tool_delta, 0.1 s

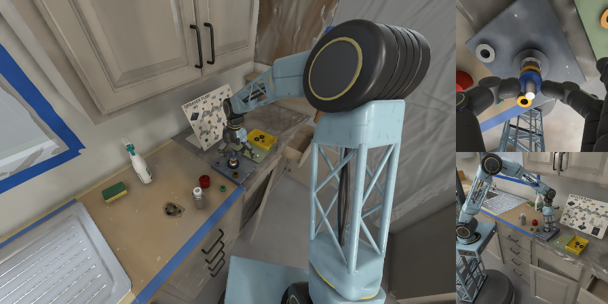R 30 614 613, 0 100 0, 97 0 25, 24, tips 0 -27 159, 30 95 176, 0 21 160, -30 95 176. Base. Head 10 44. Camera 1641, 0 70 72, 100 0 0

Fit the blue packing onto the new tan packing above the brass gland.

R500500515500500500485t500517490i500501500m500476487r500501500 B500500500
